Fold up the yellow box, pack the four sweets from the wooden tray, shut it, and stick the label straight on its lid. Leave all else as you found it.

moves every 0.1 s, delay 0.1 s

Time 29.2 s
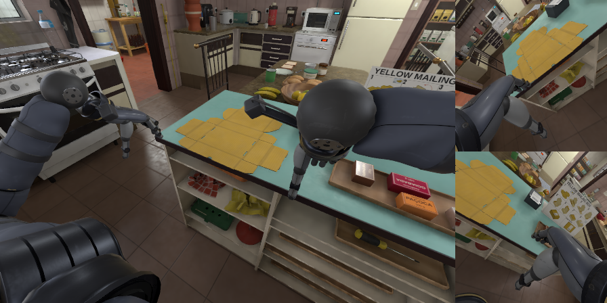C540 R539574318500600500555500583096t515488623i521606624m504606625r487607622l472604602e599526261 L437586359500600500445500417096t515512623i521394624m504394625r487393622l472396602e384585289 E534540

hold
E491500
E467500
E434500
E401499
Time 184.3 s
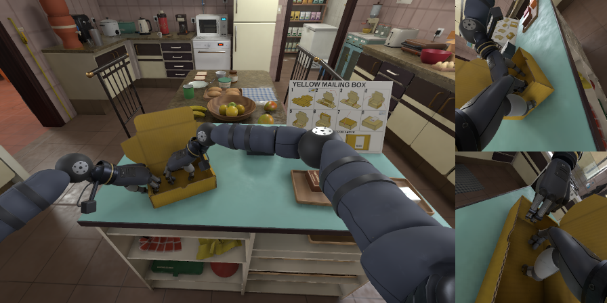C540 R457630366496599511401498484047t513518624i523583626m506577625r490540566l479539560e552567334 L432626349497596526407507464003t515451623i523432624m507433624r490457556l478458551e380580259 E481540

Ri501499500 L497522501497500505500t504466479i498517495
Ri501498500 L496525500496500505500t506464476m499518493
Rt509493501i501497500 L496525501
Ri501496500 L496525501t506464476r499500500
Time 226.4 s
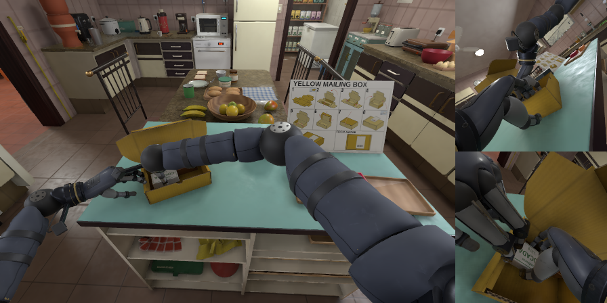C540 R441626367503599513458489590041t515508625i514582625m506545562r490543556l478542551e529562330 L426620348559569542440572465045t515483625i524423625m506423625r490459566l479461560e392611245 E481540

R501496498512500505500m500499508r500498507l501498506
R502496497514500506500t500501500m500500506r500500505l500499503 L500505500
R501496497514500507500m500500505r500499503l501498504
R501496497514500507500r500500502l500499503 Li500500501m500507499
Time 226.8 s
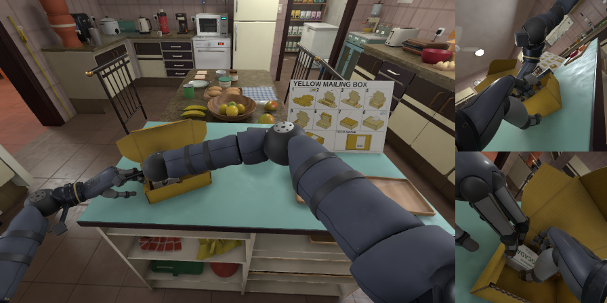C540 R441624366496595530459471586043t515507625i514586625m506544572r490541563l478540556e532563331 L426620348559569542440572465045t515483625i524423625m506423625r490459566l479461560e392611245 E481540

R501496497513500506500r500500502e502504500
R500499498508500504500r500500502e500501500
Rr500500502l500500501
hold
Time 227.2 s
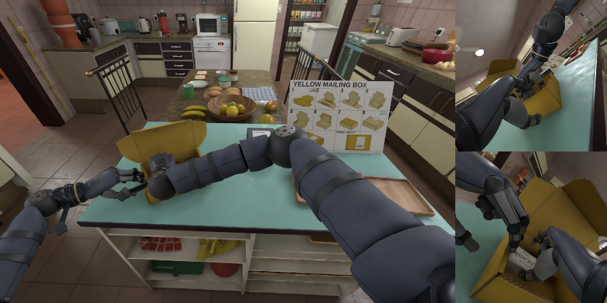C540 R441622365488589545462455581043t515507625i514586625m506543574r490541565l478539559e533565331 L426620348559569542440572465045t515483625i524423626m506423625r490459566l479461560e392611245 E481540

R500500501
R500500501t500503500i501496500 Li499501500
R499501503501500500500t500511500i501488500
R498502505502500500500i500488500
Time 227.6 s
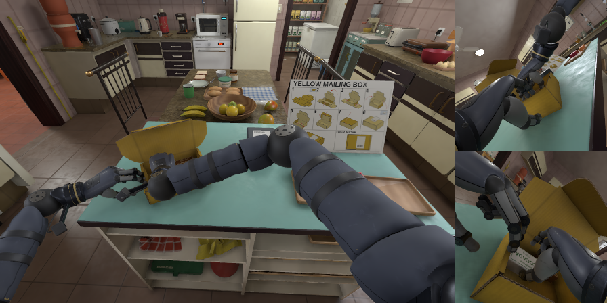C540 R441622366488588545462454580038t515509625i515581625m506543574r490541566l478539559e533565331 L426620348559569542440572465045t515483625i523423626m506423625r490459566l479461560e392611245 E481540

R497502506502500501500t500502500i500498500
R497502506502500501500t500506499i500494499m500500498r500500498l501501499
R498502507502500501500t501510498i501490498m500500497r500500497l501501497 Li501501499m500507498
R498503507502500501500t501507499i501493499m500500497
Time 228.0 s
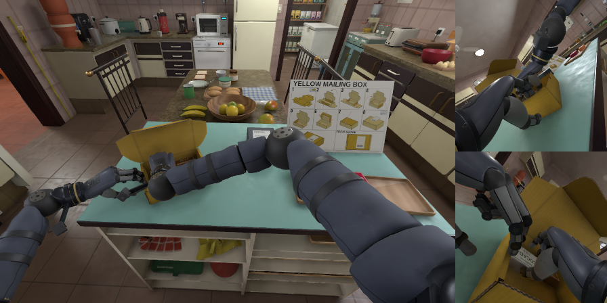C540 R440623369487587548463451579024t515518624i515571625m506543572r490541564l479539558e532566331 L426620348559569542440572465045t515483625i523423626m506423625r490459566l479461560e392611245 E481540

R497502506502500501500t500507499i500494499m500500497r500500497l500500497
R497502505502500501500t499499501i499505501m500500502r500500502l500500502 Li500501500
R498502504r500500502l500500502
Rt500500501m500500502r500499503l500500503 Lm500506499
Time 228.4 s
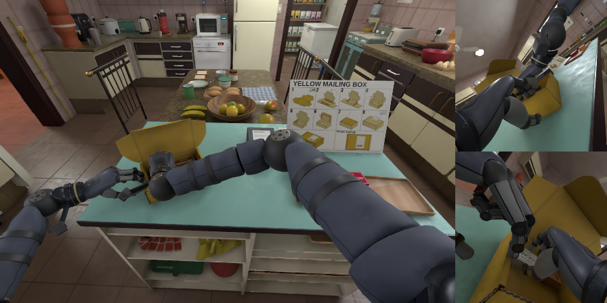C540 R439623370486585550463449578023t514519624i515571625m506543572r490541564l479539558e531567331 L426620348559569542440572464045t515483625i524423625m506423625r490459566l479461560e392611245 E481540

Rm500500502r500500502
hold
R501500502499500499500t501497500i500506500 L500503500
R504489495490499495500t501487500i500514500 L498495499
R508476487481498491500t501483500i500514501e509469505 L495486498
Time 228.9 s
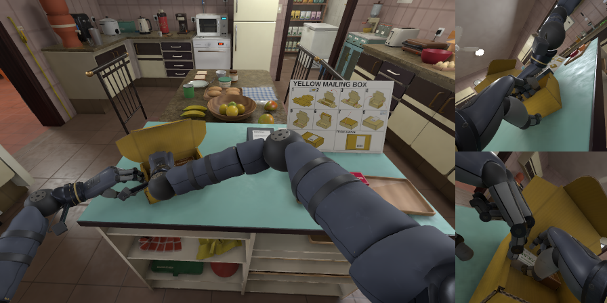C540 R440623370488587547462452579027t515517625i515576625m506543574r490540566l479539559e532564331 L426620348559570541440572464044t515483625i524423625m506424625r490459566l479461560e392610245 E481540

R510461483477496489500t500489500i500510500e512459504 L489480494m500503500e496495499
R514456482478494489500t500497500e514461503 L483482490m500496501e489492494
R531470486484497492500e527473503 L478488489i500499500m500495501
R548487490491502496500 L476492489m500495501
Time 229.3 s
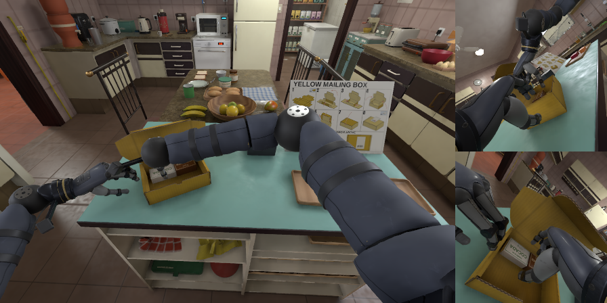C540 R446607362500598518452484586046t515504625i515588625m506543574r490540566l479539559e541549333 L420613345558570541440571464043t515483625i524424625m506427625r490459566l479461560e388607242 E481540

R558498494496505498500 L486496493
R562501495498506499500
R562502494498507499500e553498496 L501500500
R561502494498507499500e552497492
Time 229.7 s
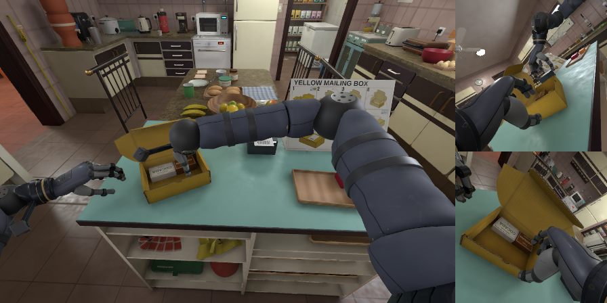C540 R471605358504599511458491590046t515505625i515589625m506543574r490540566l479539559e563547332 L415610342558570541440571464045t515483625i524423625m506423626r490459566l479461560e386605241 E481540

R561503495499507500500e555497487
R561504495499506499500
R561503494498506499500
R561503494498507499500
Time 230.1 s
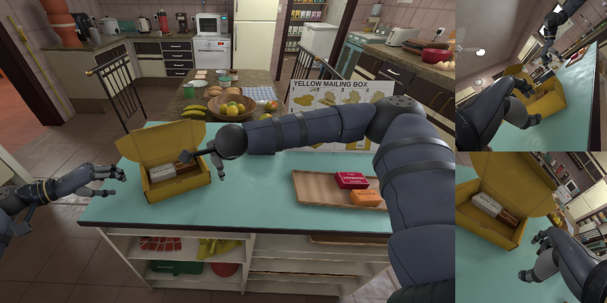C540 R498607356505599509467493594046t515505625i515589625m506543574r490540566l479539559e588548325 L415611342558570541440571464045t515483625i524423625m506423626r490459566l479461560e386606241 E481540

R560502494499507499500
R559502494499506499500e550503465
R559502494498506499500e548502460
R560502495498506500500
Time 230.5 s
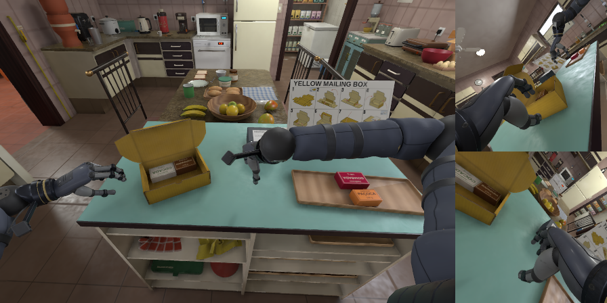C540 R525608353506600507476495597046t515505625i515589625m506543574r490540566l479539559e610550310 L415611342558570541440571464045t515483625i524423625m506423626r490459566l479461560e386606241 E481540

R559502495499506500500
R559502494499506499500
R558502494498506499500
R557502495498506499500
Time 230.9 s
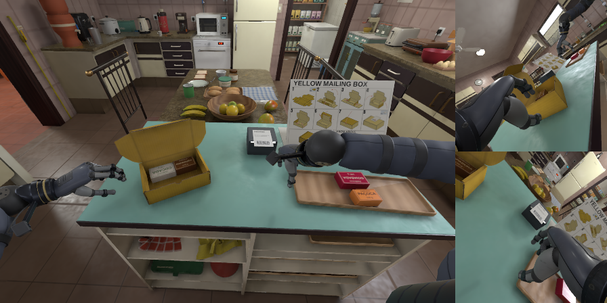C540 R551608351507600504486497599046t515505625i515589625m506543574r490540566l479539559e626555287 L415611342558570541440571464045t515483625i524423625m506423626r490459566l479461560e386606241 E481540

R557502495499506499500
R556502495499506499500
R555502494499506500500e510511453
R555502494499506500500
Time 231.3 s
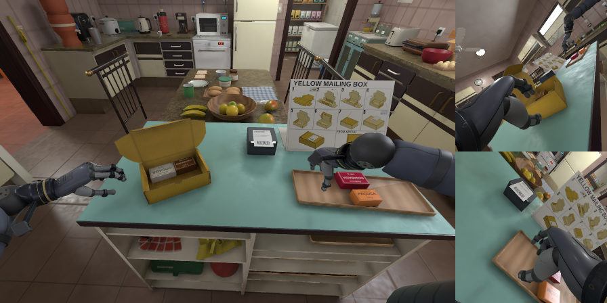C540 R577609349508600501495499600046t515505625i515589625m506543574r490540566l479539559e633559265 L415611342558570541440571464045t515483625i524423625m506423626r490459566l479461560e386606241 E481540

R556501495499506499500
R556502495498506499500
R555502495499506500500e500507470
R551502495499505500500
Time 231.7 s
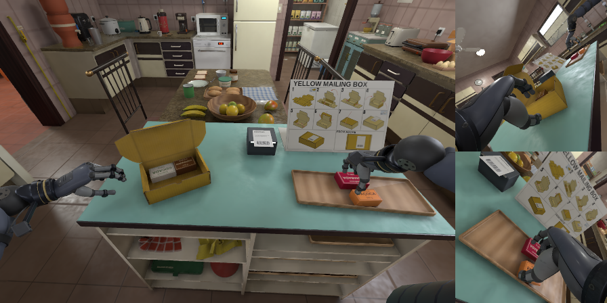C540 R601610346508600499504501600046t515505625i515589625m506543574r490540566l479539559e635562250 L415611342558570541440571464045t515483625i524423625m506423626r490459566l479461560e386606241 E481540

R531501496499503499500
R510500499
hold
hold
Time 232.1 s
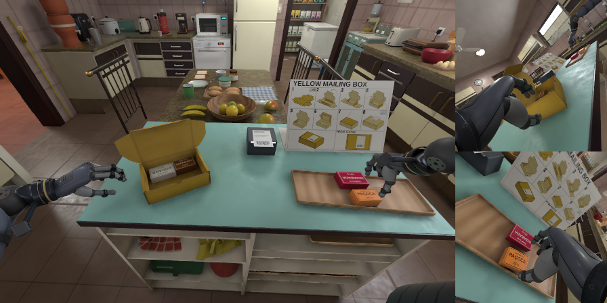C540 R613611345509600498507502600046t515505625i515589625m506543574r490540566l479539559e634563246 L415611342558570541440571464045t515483625i524423625m506423626r490459566l479461560e386606241 E481540

hold
hold
L499500500
R500500499
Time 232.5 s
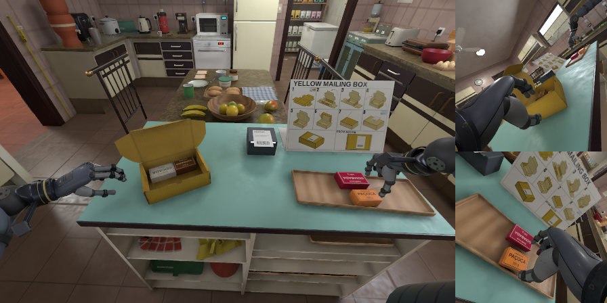C540 R613611345509600498507502600046t515505625i515589625m506543574r490540566l479539559e634563247 L415611342558570541440571464045t515483625i524423625m506423626r490459566l479461560e386606241 E481540

hold
hold
hold
R499510496500496500500
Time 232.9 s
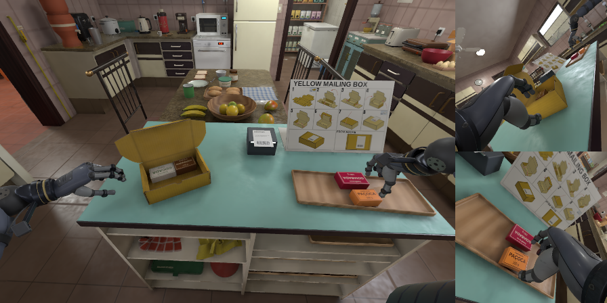C540 R613611345509600498507502600046t515505625i515589625m506543574r490540566l479539559e634563246 L414611342558570541440571464045t515483625i524423625m506423626r490459566l479461560e386606241 E481540

R498521492500493500500
R499522493500494500500
R500519496e499504497
R500518498500499500500
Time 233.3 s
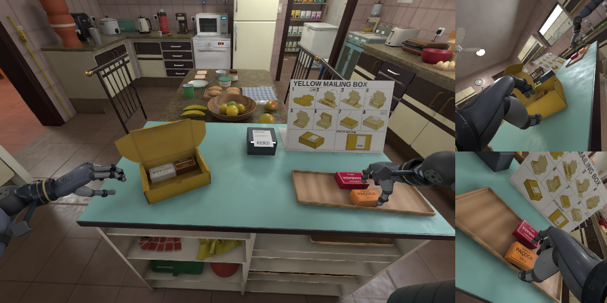C540 R612620343509600498500502600046t515505625i515589625m506543574r490540566l479539559e634563244 L414611342558570541440571464045t515483625i524423625m506423626r490459566l479461560e386606241 E481540

R500516500 L500500500
R500510500
hold
hold
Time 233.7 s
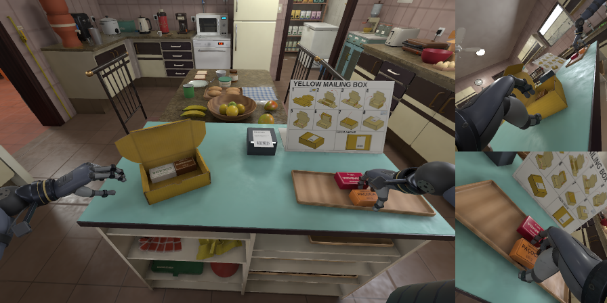C540 R612624342509600498499502600046t515505625i515589625m506543574r490540566l479539559e634564244 L414612342558570541440571464045t515483625i524423625m506423626r490459566l479461560e386606241 E481540

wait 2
R500500501t500503499i500495500
R500500502i500494500
R500500502t500504500i500494500
R500499502t500505500i500494500
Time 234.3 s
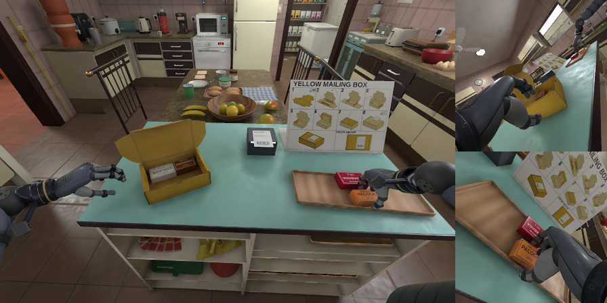C540 R612624343509600498499502600040t515508624i515583625m506543574r490540566l479539559e634564244 L414612342558570541440571464045t515483625i524423625m506423626r490459566l479461560e386606241 E481540

R500499502t500505500i500495500
R500500502t500504500i500495500
Rt500504500i500495500
R499500501t500504500i500495500
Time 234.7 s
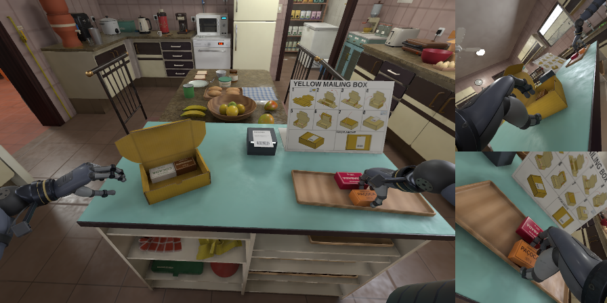C540 R612624344509600498499502600032t515513624i515577625m506543574r490540566l479539559e634563245 L414612342558570541440571464045t515483625i524423625m506423626r490459566l479461560e386606241 E481540

Rt500504500i500495500
Rt500504500i500501500
R500497499t500501500i500499500
R500481499t500505499i501494499m500500499r500500499
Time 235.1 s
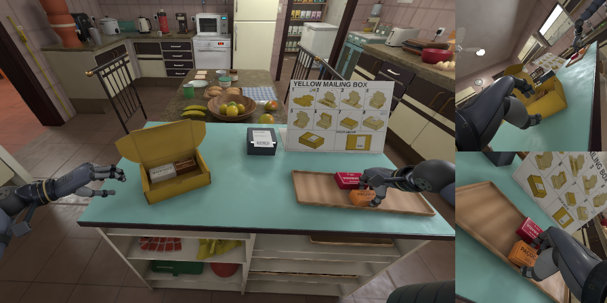C540 R612624344509600498499502600028t515516624i515576625m506543574r490540566l479539559e634563245 L414612342558570541440571464045t515483625i524423625m506423626r490459566l479461560e386606241 E481540

R498465500t500508499i501488498m500500497r500500497l500500497
R485462502500498500500t500510499i501488498l501500497e500501506
R470468505500497500500t501512499i501488498m500500497r500500497
R455481508500496500500m500500497r500500497l501501498
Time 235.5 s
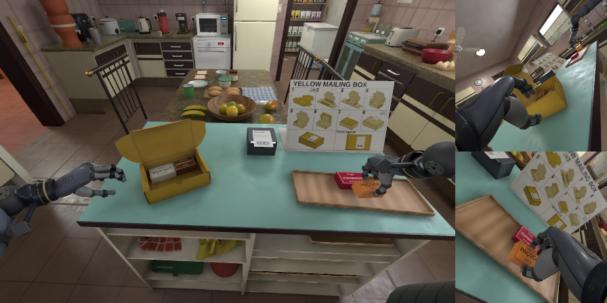C540 R605609345509600499497501600027t515517624i515573625m506543571r491540563l479539556e634563248 L414611342558570541440571464045t515483625i524423625m506423626r490459566l479461560e386606241 E481540

R445494510500495500500m500500497l500500498
R440499511500495500500m500500497r500500497l500500498
R439499510500495501500m500500497r499500497l500500498
R440499509500495501500
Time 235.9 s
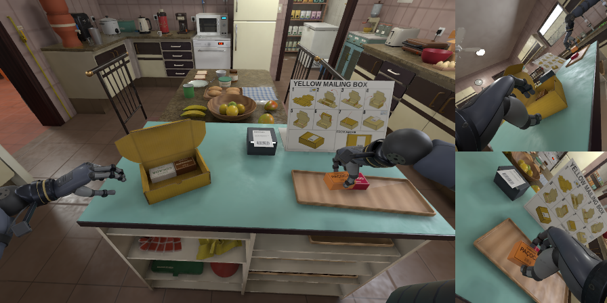C540 R580607349509600500489501599026t515517624i515574625m506543567r490540560l479540554e633559266 L414611342558570541440571464045t515483625i524423625m506423626r490459566l479461560e386606241 E481540

R440499510500495500500m500500497r500501497l500501498
R440498510500495500500
R440498510500494500500
R440499510500494500500m500501498r499501499l500501499e470489554
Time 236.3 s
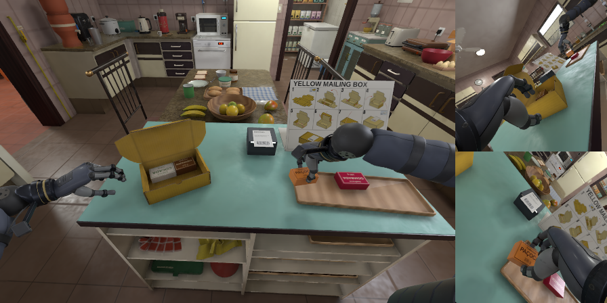C540 R553607353509600500481502598026t515517624i515574625m506543564r490541557l479541552e625555290 L414611342558570541440571464045t515483625i524423625m506423626r490459566l479461560e386606241 E481540

R440499510500495501500e465486552
R441498510500495501500e462488548
R441498509500495500500m500501499r500502499e457492545
R442498509500495500500e456494540
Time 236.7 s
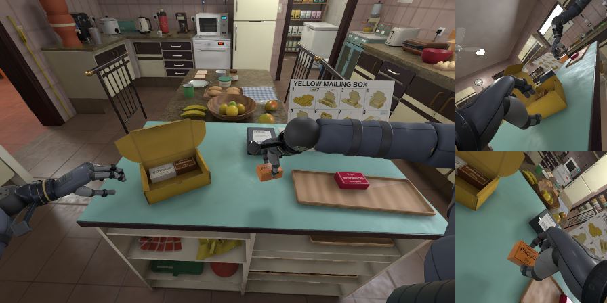C540 R527607358509600500473502596027t515517624i515574625m506545563r490542556l478542551e607550312 L414611342558570541440571464045t515483625i524423625m506423626r490459566l479461560e386606241 E481540

R444498509500495500500e455493534
R445498509501495501500
R447498508501495501500
R448499508500495500500
